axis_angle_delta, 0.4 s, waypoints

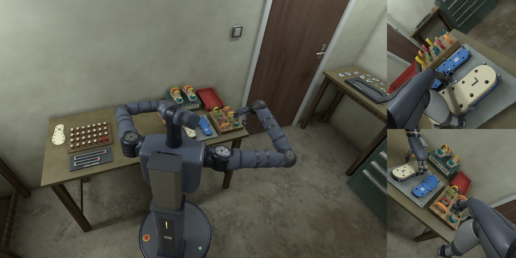R 461 -331 169, 0 0 -100, 82 57 0, 82, tips 15 -2 124, 24 95 125, 6 95 125, -10 41 66, -21 39 59. L 520 15 16, 1 -1 -100, -41 91 -1, 85, tips 16 3 125, 23 -97 125, 6 -96 125, -10 -40 63, -21 -39 56. Base. Camera -649 -174 1143, 71 9 -70, 16 -99 4

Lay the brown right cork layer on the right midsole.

right position: -0.1 -0.1 0.0; rotation: -0.01 0.05 1.00 0.6; gripper: 8.2; thumb: 0.0 0.0 0.0; index: 0.0 0.0 0.0; middle: 0.0 0.0 0.0; ring: 0.0 0.0 0.0; little: 0.0 0.0 0.0
left position: 0.0 0.0 0.4; gripper: 8.5; thumb: -0.1 0.0 0.0; index: 0.0 0.0 0.0; middle: 0.0 0.0 0.0; ring: 0.0 0.0 0.3; little: 0.0 0.0 0.3
base: 0.0 0.0 0.0
